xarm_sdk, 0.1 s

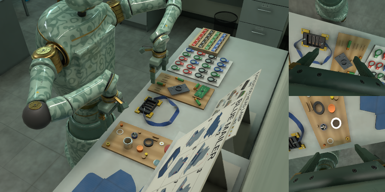R 349 -214 131, 0 0 -100, 1 -100 0, 110. L 384 150 131, 0 0 -100, 0 100 0, 110. Base. Camera 898 -881 1049, -37 63 -68, 87 49 -2
right.set_servo_cartesian([349.1, -213.9, 131.2, 179.9, 0.3, 0.4])
right.set_gripper_position(850)
left.set_servo_cartesian([384.3, 149.9, 131.3, -180.0, 0.1, 180.0])
left.set_gripper_position(850)
base.move(0.0, 0.0, 0.0)

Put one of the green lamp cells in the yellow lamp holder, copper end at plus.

right.set_servo_cartesian([349.4, -214.0, 129.7, 179.9, 0.4, 0.4])
left.set_servo_cartesian([384.5, 150.0, 129.8, -180.0, 0.0, 180.0])
base.move(0.0, 0.2, 0.0)
